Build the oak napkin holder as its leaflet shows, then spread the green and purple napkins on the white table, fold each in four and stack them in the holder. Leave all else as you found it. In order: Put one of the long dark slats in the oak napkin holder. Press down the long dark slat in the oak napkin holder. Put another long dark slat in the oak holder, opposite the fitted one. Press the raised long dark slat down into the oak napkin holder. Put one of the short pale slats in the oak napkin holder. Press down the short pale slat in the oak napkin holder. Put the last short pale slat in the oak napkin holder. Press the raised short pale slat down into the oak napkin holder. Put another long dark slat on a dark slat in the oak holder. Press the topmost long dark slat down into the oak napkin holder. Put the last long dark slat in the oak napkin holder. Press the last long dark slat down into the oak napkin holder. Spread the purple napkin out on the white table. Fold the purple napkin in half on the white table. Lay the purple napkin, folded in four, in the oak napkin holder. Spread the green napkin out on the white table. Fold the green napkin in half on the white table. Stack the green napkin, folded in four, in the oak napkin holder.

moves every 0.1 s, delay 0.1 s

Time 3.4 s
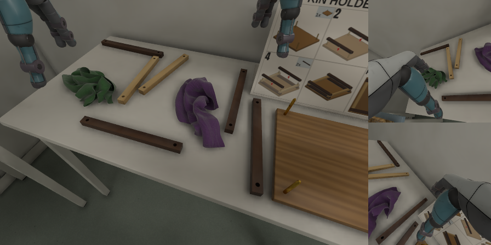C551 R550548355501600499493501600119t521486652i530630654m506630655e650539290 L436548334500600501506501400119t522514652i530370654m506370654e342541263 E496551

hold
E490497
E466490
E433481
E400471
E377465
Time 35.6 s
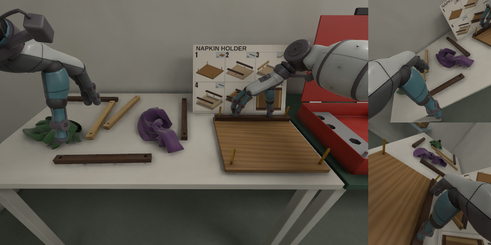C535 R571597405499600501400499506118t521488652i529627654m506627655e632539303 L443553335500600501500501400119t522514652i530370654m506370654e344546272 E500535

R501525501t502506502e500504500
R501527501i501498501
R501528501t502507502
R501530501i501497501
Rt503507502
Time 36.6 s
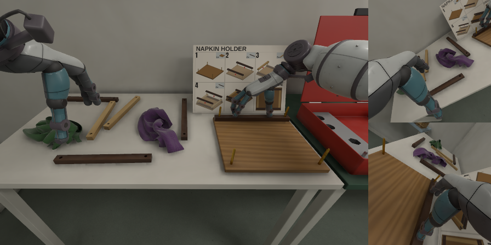C535 R571597405499600501400499506118t521488652i530627654m506627655e632539304 L443553335500600501500501400119t522514652i530370654m506370654e344546272 E500535

R501484501e501489499
R500461500e501480498
R500447498t499498500i499501500e499477500
R499464498t498495499e498485500
Rt498495499
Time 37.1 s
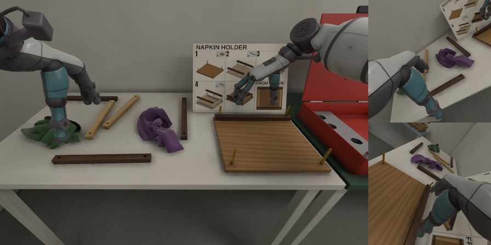C535 R571581404500600500400500506115t523492654i531628654m506628655e632531302 L443553335500600501500501400119t522514652i530370654m506370654e344546271 E500536

R500503502t499496499
hold
hold
R500499499
R500499499
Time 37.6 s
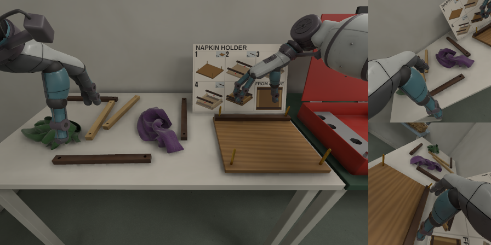C535 R571581404500600500400500506119t522487652i530628654m506628655e631530302 L443553335500600501500501400119t522514652i530370654m506370654e344546271 E500535

hold
hold
hold
hold
R496490500t499503501i500498501m500499500 L494501503500503500500
R491482501t499507501i500494501m500496500 L487501506500506500500
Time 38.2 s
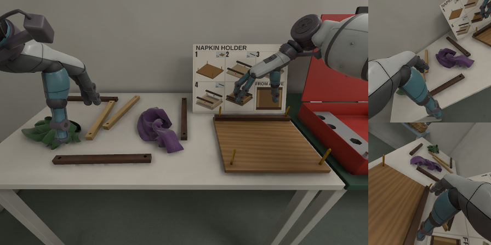C535 R571581404500600500400500506119t522487652i530628654m506628655e631530302 L443553335500600501500501400119t522514652i530370654m506370654e344546271 E500535

R477484502t499509501i500491501m500492500 L479501508500509500500
R464492504500499500500t500510500i500491499m500490499e485495511 L475502510500511499500
R457498505t500510500i500497498m500489500e481493514 L474503511500513499500
R457499506t500510500m500489500 L473503512500513500500
R457500506500499500500t500510500i500498499m500489500 L473502512501513500500
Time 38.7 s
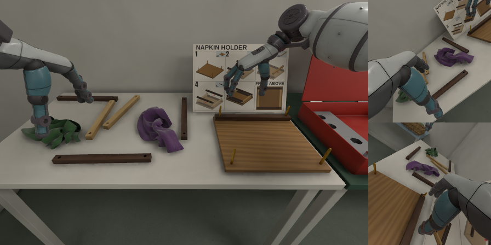C535 R557574406500600500400500505095t521500653i530614656m506618654e625526306 L432554340500600500482500402119t522514652i530370654m506370654e338546259 E500535

R457502505t500511500i500494500m500489500e477498515 L474503511501513499500
R457501506t500510500i500491500m500489500 L473503511500512499500
R457499506500499500500t500509500i500489500m500489500 L473502512500512500500
R456501505t500509500i500489500m500489500e474500514 L473503512500513500500
R456500506501499501500t500509500i500489500m500489500e475497512 L474503512500513500500
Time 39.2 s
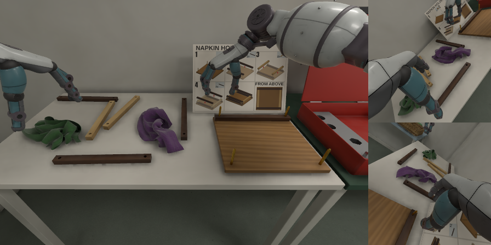C535 R534574409501600499400501503068t521515654i530606655m506601655e612526315 L418555346500600500458500409119t522514652i530370654m506370654e334546248 E500535

R457500506t500508500i500489500m500489500e473497513 L474503511500513500500
R457501505500499500500t500509500i500489500m500495500 L473502511500512500500
R457505504500499500500t500498500i500499500m500499500 L474502511500512500500
R460511504t501508498i500494499m500496499e473505511 L476503511500512500500
R470522502t500500499i500497500m500498500e482509508 L480503509500510500500
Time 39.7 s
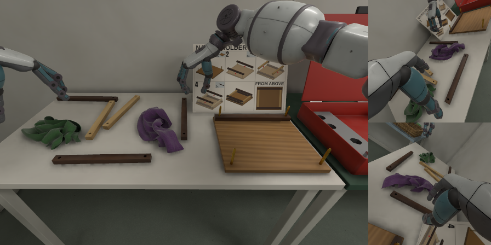C535 R510575412500600499400500502043t521526654i530591655m506588655e596526322 L403556352500600500437500422119t522514652i530370654m506370654e333547245 E500535

R480531499t500504500i500494500e491513504 L484501507500507500500e500499502
R490533497t500510499i500493499m500497499e498516503 L492500504500504500500
R496525497t500499501i500499500m500501500e502511500
R500515498t500501500i500499500m500499500e503508500
Rt500496501i500502501m500502501e502504500
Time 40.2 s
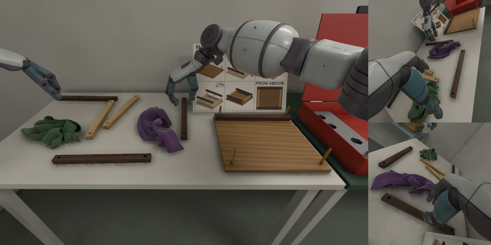C535 R500589411501600499400501502030t522534652i530584654m506585654e591532325 L396557355500600500429500430119t522514652i530370654m506370654e333547246 E500535

Rt500499500i500501500
hold
hold
hold
hold
R500501501
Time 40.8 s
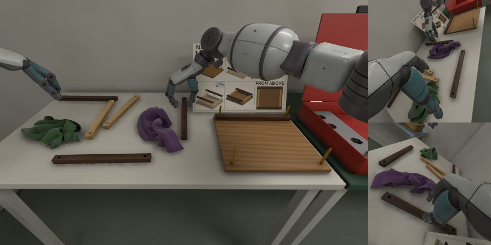C535 R500590411500600500400500502036t521530653i530586655m506587655e591532325 L396556355500600500429500430119t522514652i530370654m506370654e333547246 E500535

hold
hold
hold
R503510503500499500500
R505520506
R504524506500499500500e497511500
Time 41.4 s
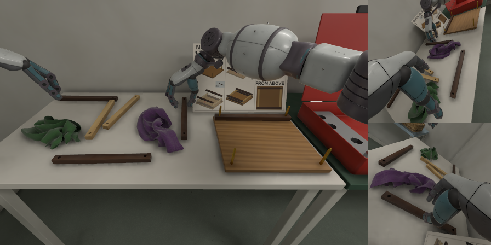C535 R500591412500600500400500501036t521530653i530586655m506587655e591534325 L396556355500600500429500430119t522514652i530370654m506370654e333547246 E500535

R502522504
R501519502
R500517500
R500509500
hold
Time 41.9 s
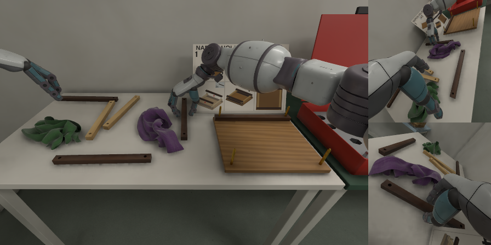C535 R502604414500600500400500500036t521530653i530586655m506587655e589540326 L396557355500600500429500430119t522514652i530370654m506370654e333547246 E500535

hold
hold
hold
hold
R500500501t500503500i500497500m500496500
Rt500507500i500493500m500492500
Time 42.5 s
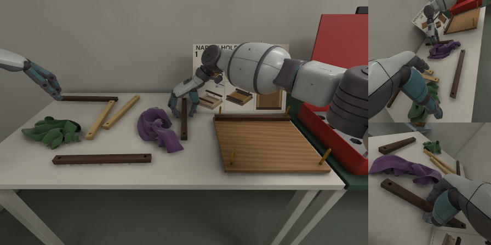C535 R502604414500600500400500500036t521530653i530586655m506587655e589541325 L396557355500600500429500430119t522514652i530370654m506370654e333547246 E500535

R499500501t500510500i500490500m500494500
Rt500504500i500495500m500494500
Rt500503500i500495500m500495500
Rt500505499i500496499m500497499
R501501499t502520494i500487496m500494497
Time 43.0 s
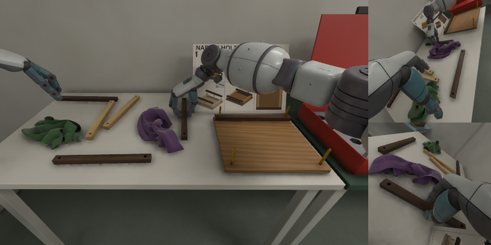C535 R502604414500600500400500500022t521536653i530579655m506578655e589541326 L396557355500600500429500430119t522514652i530370654m506370654e333547246 E500535

R501499499t504533487i499481492m500491495
R500490499t503531488
R499478499t503530489i499480493m501490496e502486499
R500463499t503530489i500478492m501489496e502478498
R500453499e500477499
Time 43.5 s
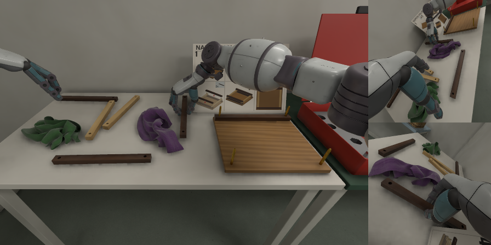C535 R502599414500600500400500500018t522540652i529578654m505578654e589538325 L396557355500600500429500430119t522514652i530370654m506370654e333547245 E500535

R495448498500502500500t503528490i500480493e499473498
R488453494500505500500t503526490i499481493m500490496e501474497
R475465486500510500500t502525492i499482494m500491497e504475496
R464481478500515500500t502523492i499483494e506476495
R466491475500517500500i500484495e510475492
